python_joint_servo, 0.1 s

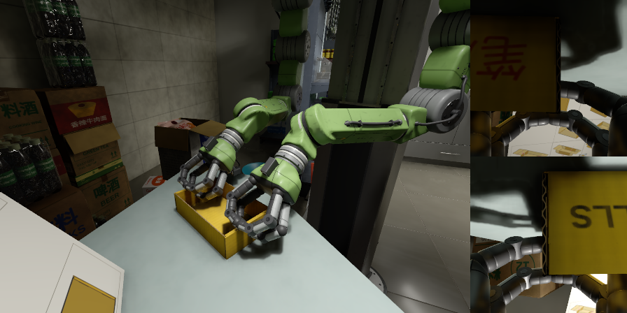R joints -22 -17 13 98 145 52 103, 542 -80 35, 81 5 -59, -6 100 -1, 2, tips 18 -9 129, 18 9 127, -18 7 129, -18 -3 129. L joints -23 -24 26 91 138 54 111, 532 95 36, 80 3 -59, -3 100 0, 2, tips 18 10 128, 18 -8 127, -18 -4 131, -18 6 131. Torso joints 755. Base. Camera 722 330 304, -57 -73 -38, -78 62 -2
right.servo_j([-0.380, -0.292, 0.234, 1.711, 2.531, 0.905, 1.789])
right.gripper.move(0.002)
right.move_thumb(0.018, -0.009, 0.129)
right.move_index(0.018, 0.009, 0.127)
right.move_middle(-0.018, 0.007, 0.129)
right.move_ring(-0.018, -0.003, 0.129)
left.servo_j([-0.404, -0.426, 0.460, 1.595, 2.403, 0.947, 1.941])
left.gripper.move(0.002)
left.move_thumb(0.018, 0.010, 0.128)
left.move_index(0.018, -0.008, 0.127)
left.move_middle(-0.018, -0.004, 0.131)
left.move_ring(-0.018, 0.006, 0.131)
torso.move(0.755)
base.move(0.000, 0.000, 0.000)

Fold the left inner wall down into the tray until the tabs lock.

right.servo_j([-0.397, -0.311, 0.252, 1.739, 2.498, 0.983, 1.794])
right.gripper.move(0.000)
right.move_thumb(0.018, -0.008, 0.129)
right.move_middle(-0.018, 0.005, 0.129)
right.move_ring(-0.018, -0.001, 0.127)
left.servo_j([-0.404, -0.434, 0.472, 1.604, 2.410, 0.985, 1.918])
left.gripper.move(0.000)
left.move_index(0.018, -0.008, 0.126)
left.move_middle(-0.018, -0.002, 0.130)
left.move_ring(-0.018, 0.003, 0.130)
torso.move(0.753)
